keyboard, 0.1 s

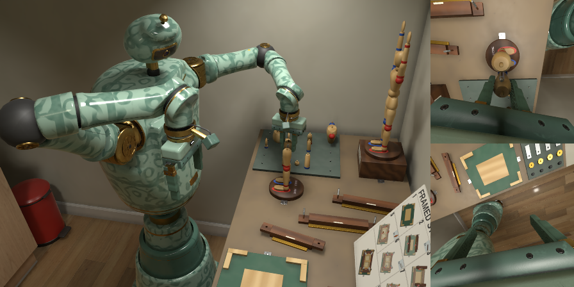R -106 546 702, 0 100 0, -39 0 -92, 110. L 211 768 1142, 1 100 -1, -87 1 49, 30. Base. Camera 953, -4 54 84, 100 7 0

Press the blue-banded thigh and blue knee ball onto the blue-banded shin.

L> f3 x30
